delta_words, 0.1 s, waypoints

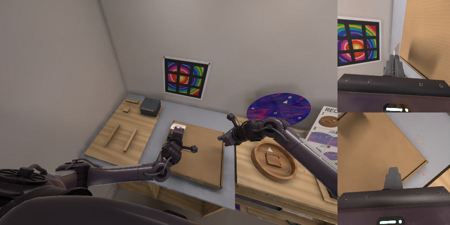R 275 642 376, -29 88 37, 80 0 60, 0. L 64 621 412, 26 45 85, -14 89 -43, 0. Base. Head 17 49. Camera 1580, 0 75 66, 100 0 0

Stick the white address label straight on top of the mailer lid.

R right 0 tipaway 0 L right 65 up 6 near 56 tipnear 3 tipleft 1 close 1 B500500500 E501500
